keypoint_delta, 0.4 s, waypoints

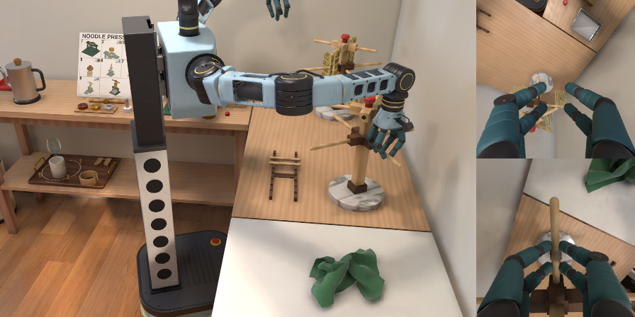R 421 671 1122, 1 100 -3, -95 0 -32, 8, tips 19 -12 131, 19 12 131, -19 12 130, -19 -12 131. L 162 465 1825, 18 98 9, -36 -2 93, 26, tips 18 21 131, 19 -21 131, -19 -21 131, -19 21 131. Base. Camera 897, 0 53 85, 100 0 0

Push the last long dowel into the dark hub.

R504501493493499506502499508t500499500i500501500m500501500r500499500 L500500501498500504501500495t500500500i500499500m500499500r500500500 B500500500
